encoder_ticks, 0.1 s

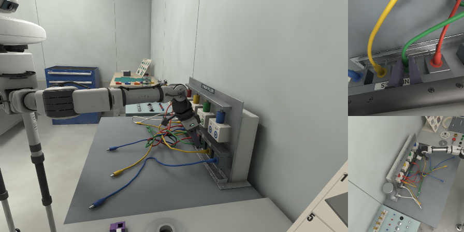R joints 35 100 -92 74 91 -67 21, 943 60 889, 41 14 -90, -34 94 -1, 13. Torso joints 538. Base. Camera 926 -680 1240, -10 94 -32, 99 13 5
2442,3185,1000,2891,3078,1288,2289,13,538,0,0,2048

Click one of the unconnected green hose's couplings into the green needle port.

2433,3181,1002,2876,3071,1299,2283,0,538,0,0,2048
